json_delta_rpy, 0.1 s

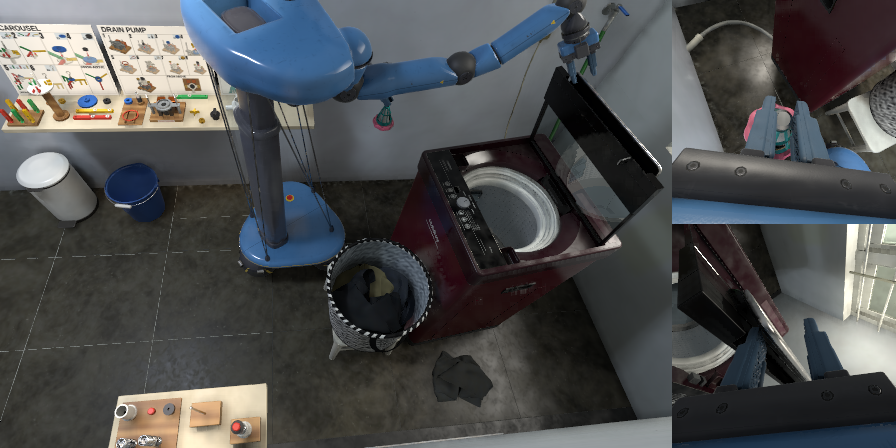R 699 -626 1327, 29 -57 -77, 62 -50 61, 42. L 494 -61 915, 32 -63 -71, -89 -45 -1, 20. Base. Camera -560 -918 2002, 37 38 -85, 79 -61 7

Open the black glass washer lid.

{"right": {"position": {"x": -0.3, "y": -0.2, "z": -0.5}, "grip": 0.41}, "left": {"grip": 0.01}}
